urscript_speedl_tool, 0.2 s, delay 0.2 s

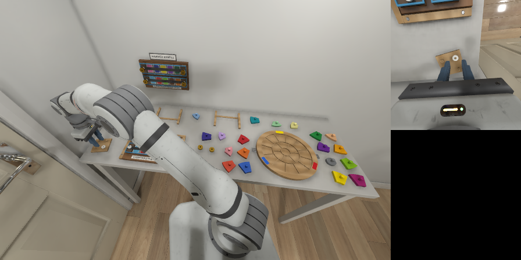R -458 557 414, 0 100 0, -13 0 -99, 28. Base. Camera 1444, 0 75 66, 100 0 0

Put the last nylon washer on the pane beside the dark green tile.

speedl(in_tool([-0.002, 0.000, 0.008, 0.00, 0.00, 0.00]), a=5)
rq_move(191)
set_base([0.000, 0.000, 0.00])
